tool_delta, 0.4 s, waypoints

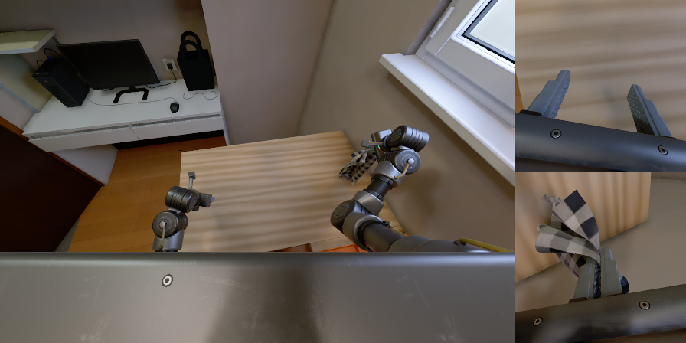R 485 581 473, 8 86 50, -21 -48 85, 4. L -234 698 300, 3 91 42, 98 5 -17, 70. Base. Head 0 58. Camera 844, 0 85 53, 100 0 0

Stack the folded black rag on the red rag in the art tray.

R513349546521508500501 B500500500
